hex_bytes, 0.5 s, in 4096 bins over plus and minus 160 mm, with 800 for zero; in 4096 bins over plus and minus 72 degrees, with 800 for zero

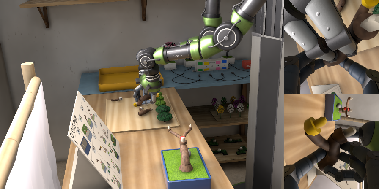R -9 571 1530, 8 32 -94, 19 -93 -30, 22, tips 0 -19 144, 12 20 147, -12 19 146. L -37 582 1507, -43 79 43, 74 58 -33, 14, tips 0 15 144, 12 -15 145, -12 -17 146. Base. Camera 734, -2 34 94, 100 6 0

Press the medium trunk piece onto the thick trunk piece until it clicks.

7F380A691800800800BCD8007D58158008538088008338137EE8067EB7F280780AFFF80087087A8007A38448007B484C800800800
